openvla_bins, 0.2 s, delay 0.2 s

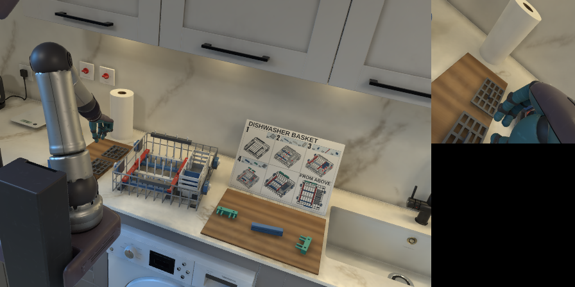R -479 -24 1502, -14 86 48, 27 -44 86, 16, tips 15 31 125, 23 62 125, 6 62 125, -10 40 66, -21 39 59. Base. Camera 900, 13 -87 -47

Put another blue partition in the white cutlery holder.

95 145 109 127 129 128 41 128 128 128 128 128 128 128 128 128 128 128 128 128 128 128 128 128 128
